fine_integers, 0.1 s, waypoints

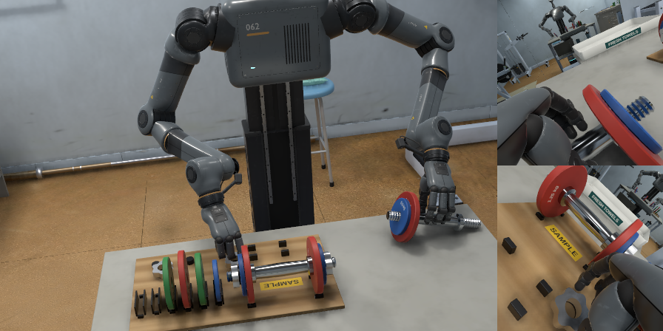R 474 -200 875, 0 0 -100, 96 26 0, 39, tips 17 8 124, 27 85 125, 6 43 75, -13 41 67. L 444 304 901, 17 -26 -95, -99 -3 -16, 39, tips 17 -19 124, 26 -75 125, 6 -75 125, -15 -75 121. Base. Camera 1742 -212 1775, -89 5 -46, 11 99 -9
47412,-19970,87538,-19024,-24941,-28,3949,1653,799,12371,2699,8452,12466,560,4343,7506,-1313,4052,6677,44396,30442,90060,21536,-21386,4723,3946,1686,-1863,12359,2604,-7460,12513,560,-7457,12462,-1508,-7486,12107,0,0,0

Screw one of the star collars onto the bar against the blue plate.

47431,-19768,87345,-19025,-24940,-27,1913,1656,2168,12374,2566,6905,12472,560,4344,7516,-1333,4071,6614,44374,30244,90060,21584,-21401,4705,2523,1686,-2639,12358,2528,-6591,12517,560,-6734,12465,-1488,-6761,12107,5,-1,12
